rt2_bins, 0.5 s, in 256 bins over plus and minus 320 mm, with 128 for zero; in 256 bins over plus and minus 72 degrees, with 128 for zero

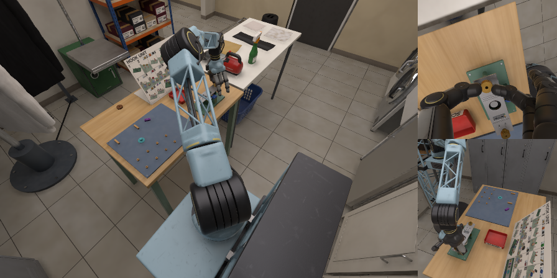R 562 -697 86, -8 2 -100, -92 38 8, 17, tips 0 -22 158, 30 95 176, 0 18 160, -30 95 176. Base. Camera -16 144 863, 36 -47 -81, -80 -60 0

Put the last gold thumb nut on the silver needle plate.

0 128 129 128 128 128 65 251 128 128 128 128 128 128 128 128 128 128 128 128 128 128 128
